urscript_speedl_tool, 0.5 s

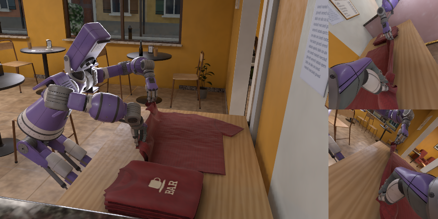R -112 616 1134, 0 100 0, 21 0 98, 0, tips 14 38 125, 20 52 126, 5 53 126, -13 48 122. L -72 547 1546, 0 100 -1, -34 0 94, 0, tips 15 -38 125, 22 -52 126, 4 -49 125, -12 -47 122. Base. Camera 698, 1 36 93, 100 -3 0

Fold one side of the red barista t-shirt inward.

speedl(in_tool([-0.037, 0.002, -0.012, 0.02, 0.00, 0.02]), a=5) # right
rq_move(255) # right
set_thumb([0.000, 0.000, 0.000]) # right
set_index([0.000, 0.000, 0.000]) # right
set_middle([0.000, 0.000, 0.000]) # right
set_ring([0.000, 0.000, 0.000]) # right
speedl(in_tool([-0.064, -0.039, -0.023, 0.01, -0.01, 0.02]), a=5) # left
rq_move(253) # left
set_thumb([0.000, 0.000, 0.000]) # left
set_index([0.000, 0.000, 0.000]) # left
set_middle([0.000, 0.000, 0.000]) # left
set_ring([0.000, 0.000, 0.000]) # left
set_base([0.000, 0.000, 0.000])
